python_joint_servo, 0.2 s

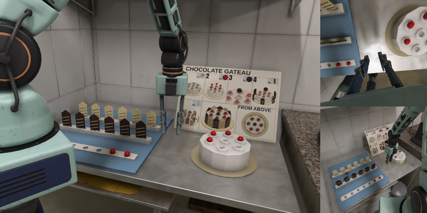R joints 2 35 13 113 -14 32 -23, 479 68 919, 2 0 -100, 68 -73 1, 34. Torso joints 423. Base. Camera -16 -477 1251, 60 73 -33, 78 -63 2
arm.servo_j([0.028, 0.614, 0.218, 1.969, -0.240, 0.566, -0.394])
arm.gripper.move(0.034)
torso.move(0.423)
base.move(0.000, 0.000, 0.000)

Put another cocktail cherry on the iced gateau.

arm.servo_j([-0.087, 0.570, 0.199, 2.094, -0.225, 0.488, -0.249])
